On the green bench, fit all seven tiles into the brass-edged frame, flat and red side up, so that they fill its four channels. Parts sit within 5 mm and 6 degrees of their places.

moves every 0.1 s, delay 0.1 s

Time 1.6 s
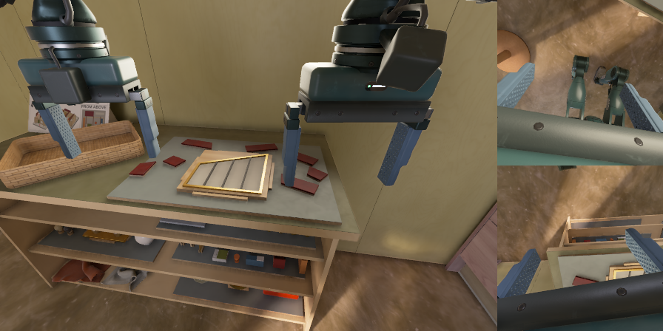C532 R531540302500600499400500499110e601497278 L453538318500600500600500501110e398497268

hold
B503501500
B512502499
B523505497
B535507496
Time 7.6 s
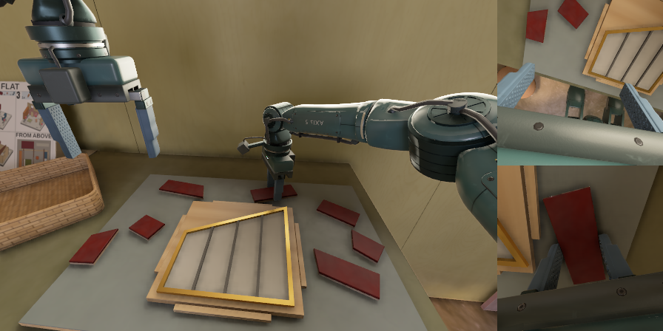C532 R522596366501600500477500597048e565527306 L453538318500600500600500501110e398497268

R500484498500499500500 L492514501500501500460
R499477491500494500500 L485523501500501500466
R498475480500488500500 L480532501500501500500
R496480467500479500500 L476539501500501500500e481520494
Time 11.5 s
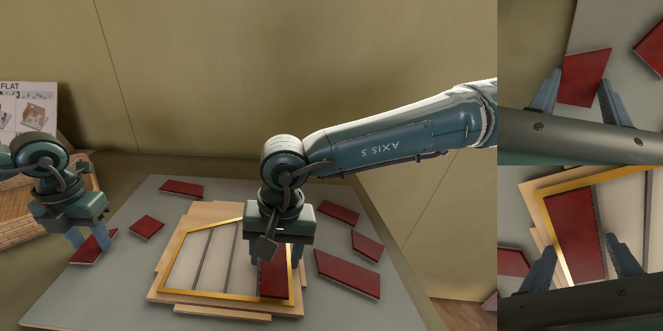C532 R516591309501600500401501510063e585512296 L422592321501600501600500494047e377528261

R508481501500511500500 L513476502
R516485504500520500500 L526478504e512483515
R524493506500529500500 L539484506500501500500e519480524
R530499507500537500500 L549492506e526482531
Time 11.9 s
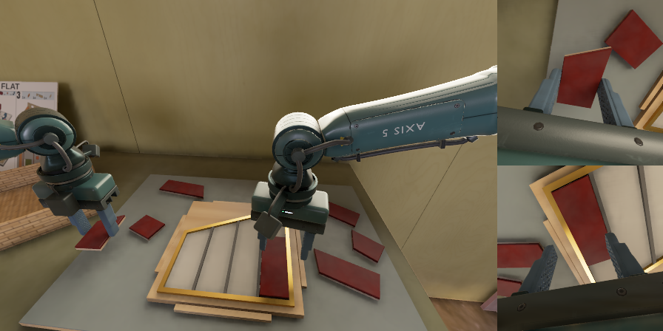C532 R521585311501600500405501532063e589509294 L430584323500600501600500494047e379524265

R534500508500544500500e524494482 L557497507500501500500e532484536
R536500508500546500500e524494481 L560499508e537487537
R536500508500546500500e523496481 L560500508e540489536
R537500508500547500500e522498481 L561500508500501499500e544491534
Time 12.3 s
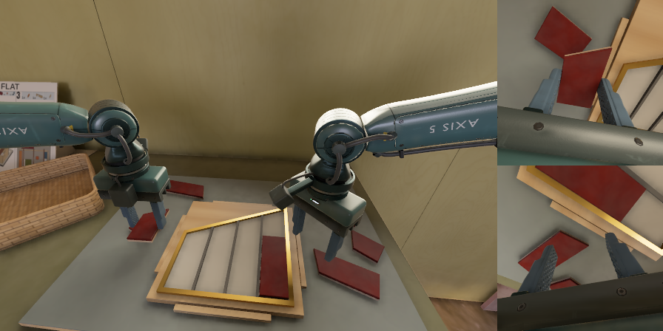C532 R536585314500600500446500584063e600507286 L455583326500600501600500493047e393517280

R537500508500547499500e523504482 L560499509e546493530
R536501508500547499500e525513485 L560499509500501500500e549496527
R536503509500547500500e527520486 L560499508e551498524
R535505508500544500500e525523487 L560501508501501499500e552501520
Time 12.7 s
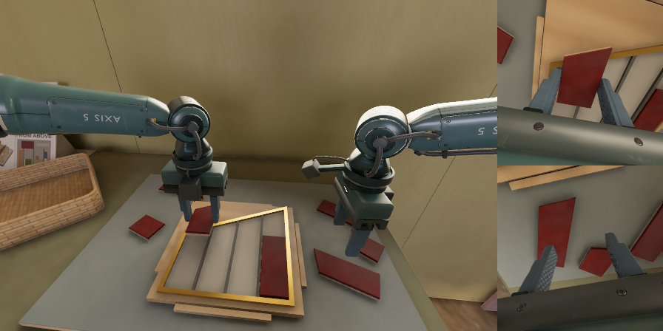C532 R552585317500600499515501599063e611509278 L482583330500600500600500492047e414514294

R531507507500539499500e520521489 L560502509501501499500e553504516
R524509506500531499500e513513492 L557504508500501500500e553507513
R515509504500520500500 L550506507e548509509
R507506502501510500500 L538508505501501499500e536509505
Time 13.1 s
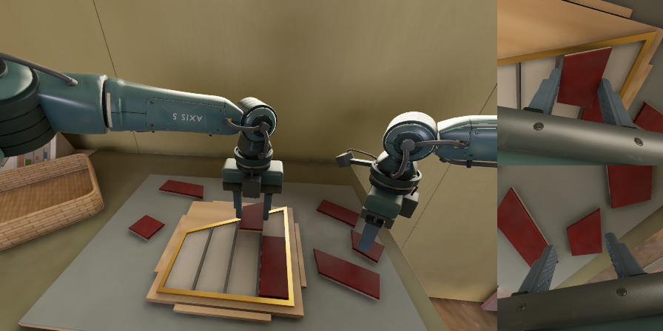C532 R565589320500600499566501576063e620518273 L510585333500600500600500490047e443517302

L525507504
R500500500500501500500 L512505503
L504502502500500500500
hold
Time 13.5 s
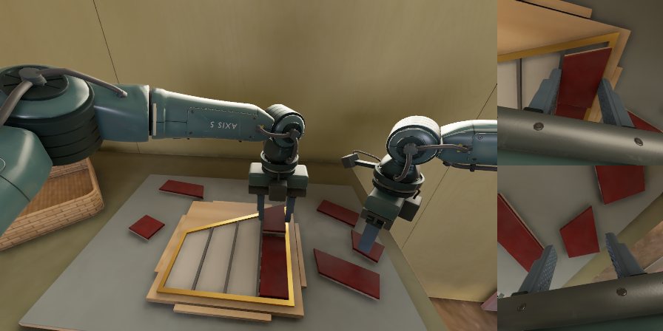C532 R566590321500600499568500573063e620518272 L518587334501600501599499490047e451519303

L499499500
hold
hold
hold
R500506500e502507501 L500502501
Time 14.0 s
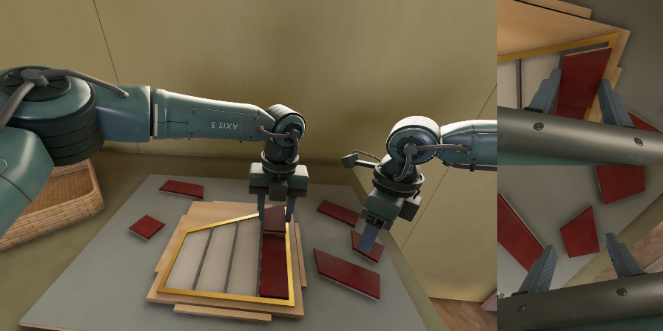C532 R566590321500600499568500573063e620518272 L518587334501600501599499490047e450519303

R500512499e503513503 L499505501
R501513499e503511502 L500507501
R501511500 L500507501
R500508500 L500506500
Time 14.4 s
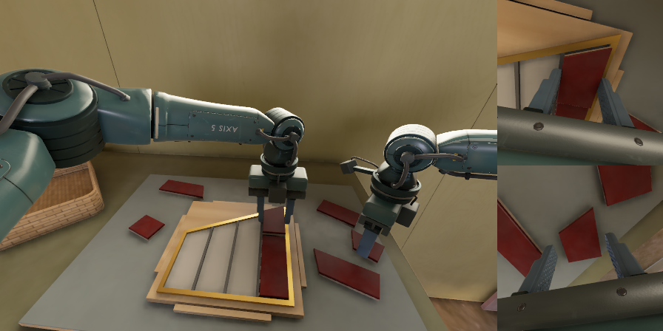C532 R566594320500600499568501573063e621522273 L518589334501600501599500490047e450520303

R500505500 L500504500
L500502500
hold
hold
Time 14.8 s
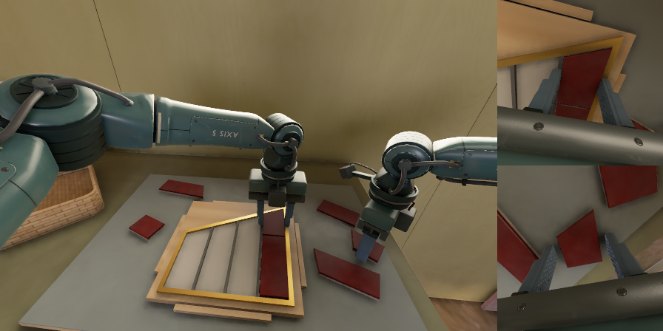C532 R566596320500600499568500573063e621523274 L518591335501600501599500490047e451521304

hold
hold
L500500499
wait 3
R500500500500500500478 L500500500500500500515
hold
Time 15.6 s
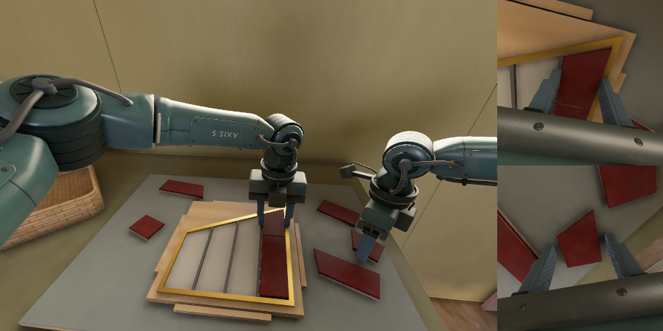C532 R566596320500600499568500573063e621523274 L518591334501600501599499490047e451521304

hold
hold
hold
hold
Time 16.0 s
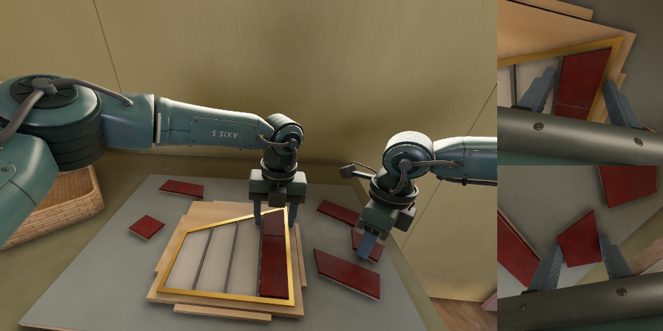C532 R566596320500600499568500573047e621523274 L518591334501600501599499490062e451521304

R500496500500500500492 L500496500
R500489500 L500488500
R495481500500501500500 L495482503500497500500
R487477501500504500500 L487479507500492500500
R475478502500508500500 L476483514500485500500
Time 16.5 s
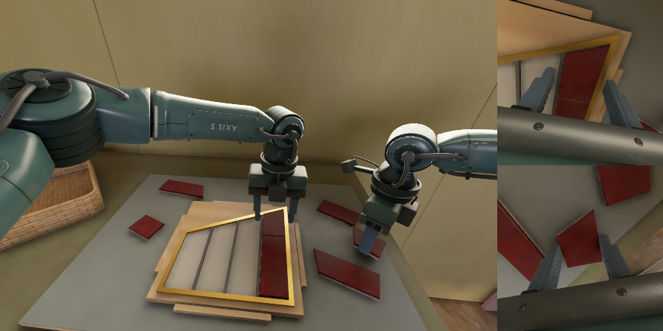C532 R565592320500600499569501573047e621522273 L517587335501600501600499491062e450519303

R464484503500513500500 L465492521500477500500
R454491504500516500500e468482526 L455499526500471500500
R448497504500518500500e461482528 L449501530500467500500
R445499504500519500500e457486528 L446500532500465500500
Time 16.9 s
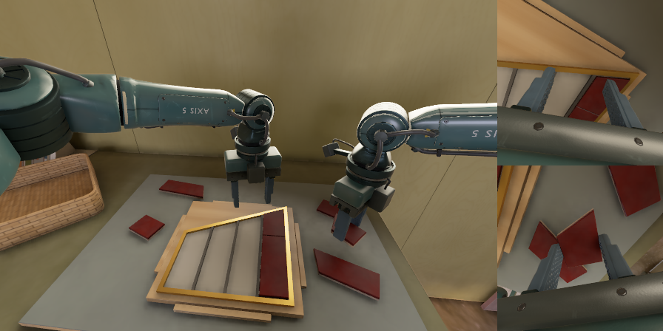C532 R550585322500600499581500559047e611515281 L502583343501600501597499524062e440517302

R444501504500519500500e455489526 L446500532500465500500
R444500505500519501500 L446501532500465500500
R444500505500520501500 L446504532500465500500e486505499
R445501504501520500500 L449506530500467500500
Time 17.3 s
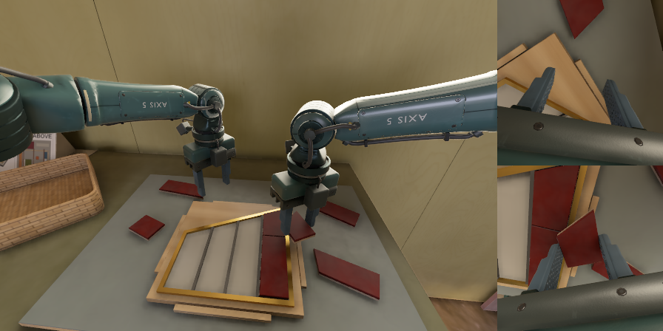C532 R526585324501600499594500533047e591510293 L478583358501600501571499571062e429518301

R445502504501519500500 L454507527500471500500
R449504504500518501500 L465509521500478500500
R453507504500517501500 L477509514500485501500
R464507503500513500500 L488506507500492501500
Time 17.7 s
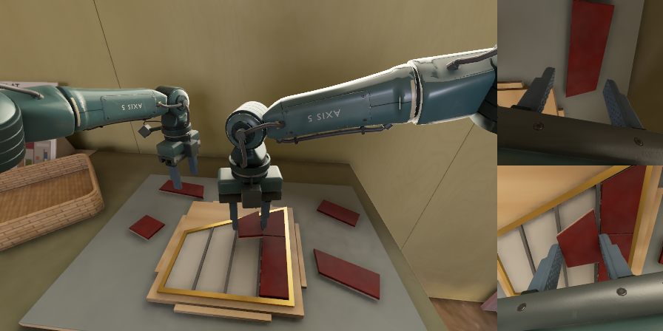C532 R502586326501600500600499505047e568510300 L459586369501600500534499594062e426523302

R477506502500508500500
R488505501500504500500
L501500500501500500500
hold
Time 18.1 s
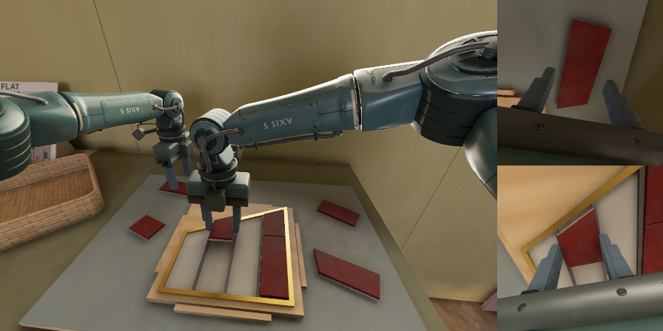C532 R490589327501600500600499490047e557512301 L455588371501600500527500596062e427525302

hold
hold
hold
hold
R500502501500501501500 L500506500
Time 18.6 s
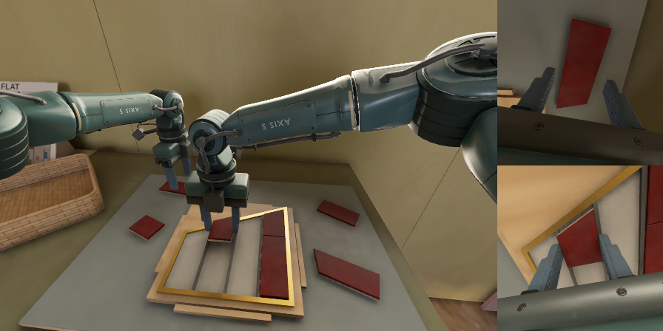C532 R490589327501600500600499490047e556512301 L456588371501600501527499596062e426524302

R500504501 L500512500
R501507501 L500515500
R500507500 L500513500
R500506500 L500508500
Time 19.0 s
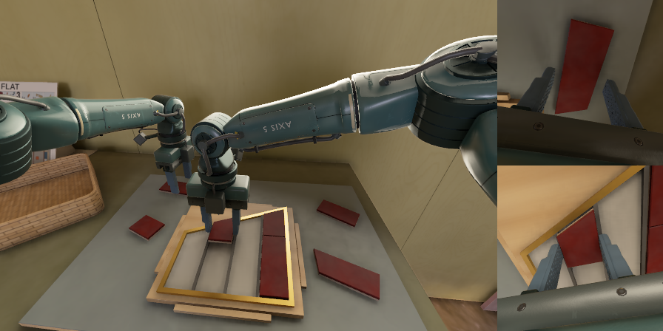C532 R490591328500600500599500489047e557513302 L456592371501600501527499596062e426526303

R500504500 L500504500
R500502500
hold
hold
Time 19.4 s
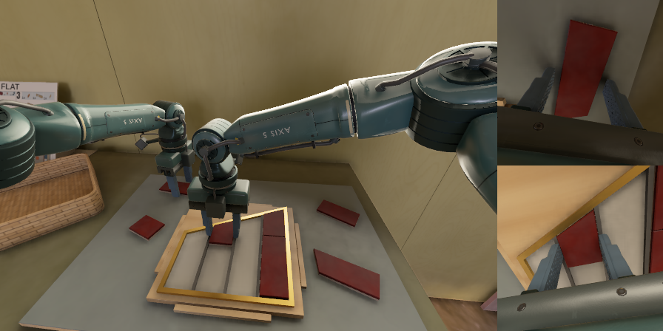C532 R490593328500600500599500490047e557514302 L456594371501600501527499596062e426527303

R500501500500500500515 L500500500500500500478
hold
hold
hold
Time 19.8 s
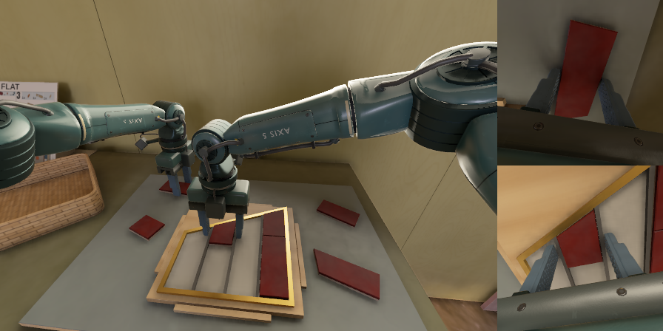C532 R490593328500600500599500490062e556514302 L456594371501600501527499596048e426527303

hold
hold
R500495500 L500496500500500500492
R500488500 L500488500
R504482498501498500500 L502480496500496500500
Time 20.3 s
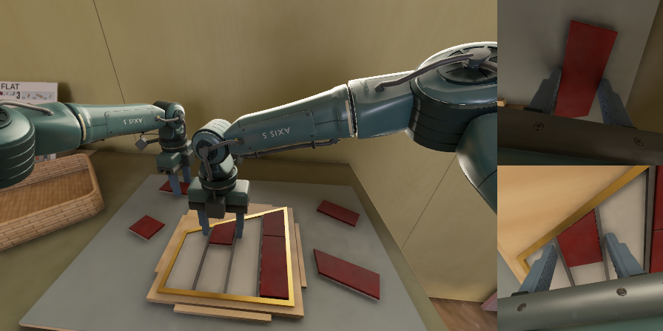C532 R490593328500600500599500490062e557514302 L456594371501600501527499596048e426527303

R512480495501493500500 L504475489500490500500
R523485492500487500500 L507477478500482500500
R533493489500481500500e534491494 L510483468500472500500e484471484
R542498485500476500500 L513491459500465500500e484470482
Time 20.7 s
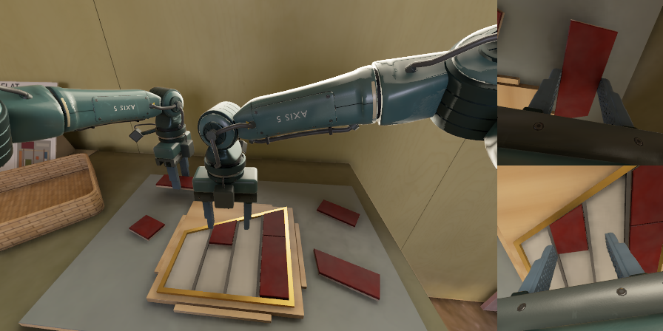C532 R497585325500600500600500504062e567509299 L458584364500600501506499600048e421517298

R548499483500472500500 L515496453500460500500e486472481
R552500482500470499500 L516498449499456500500e485479482
R553500482500470499500 L517498449499455499500e486485484
R553501482500470499500 L517500450500455499500e486490486
